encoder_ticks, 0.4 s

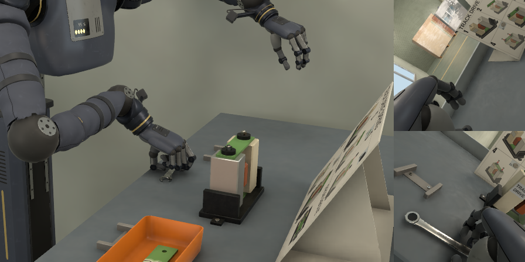R joints 42 26 -94 123 -1 -80 86, 355 30 -2, 6 15 -99, 96 28 10, 19, tips 17 21 106, 17 68 108, 6 43 74, -10 40 66, -21 39 59. L joints 74 91 -79 123 58 -39 22, 508 381 225, 32 11 -94, -90 36 -26, 34, tips 15 -23 124, 24 -71 125, 6 -72 125, -10 -40 66, -22 -39 59. Torso joints 726. Base. Camera 1103 -1195 585, -46 83 -32, 87 50 3
2531,2343,976,3443,2039,1138,3025,19,17,21,106,17,68,108,6,43,74,-10,40,66,-21,39,59,2893,3084,1152,3443,2712,1608,2302,34,15,-23,124,24,-71,125,6,-72,125,-10,-40,66,-22,-39,59,726,0,0,2048

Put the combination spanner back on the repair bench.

2546,2341,999,3492,2063,1087,3008,48,13,1,117,15,83,116,6,44,74,-10,40,66,-21,39,59,2894,3085,1152,3443,2713,1608,2301,33,15,-23,124,24,-71,125,6,-72,125,-10,-40,66,-21,-39,60,726,0,0,2048
